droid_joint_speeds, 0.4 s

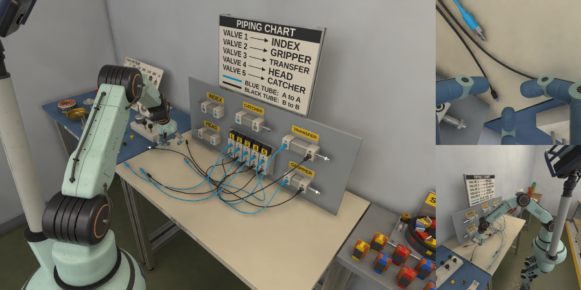R joints -36 42 83 -20 33 -54, 537 367 80, 32 8 -94, -24 97 0, 38, tips 0 -33 135, 21 12 133, -21 12 133. Torso joints 289. Base. Camera -125 -561 799, 61 58 -55, 69 -72 0

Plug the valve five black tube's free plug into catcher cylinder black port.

[0.09, 0.06, -0.11, 0.36, -0.04, 0.29, 0.82, 0.000, 0.016, 0.001, -0.005, -0.002, 0.000, 0.005, -0.003, 0.001, 0.000, 0.000, 0.000, 0.000]
